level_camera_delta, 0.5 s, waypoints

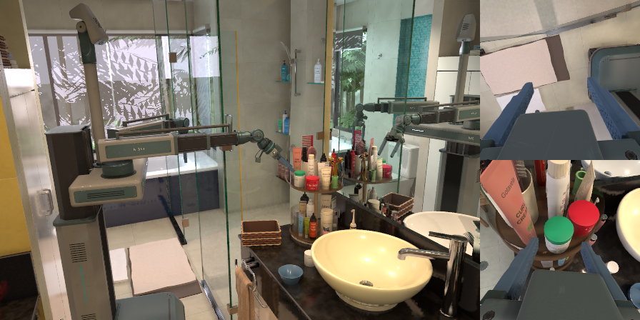R 238 494 1688, 72 70 2, 3 0 -100, 63. L -369 566 2204, 0 100 0, 21 0 -98, 80. Camera 880, -1 26 97, 100 3 0

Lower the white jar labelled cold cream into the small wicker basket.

R545532502499500523501 L500500500500500500500
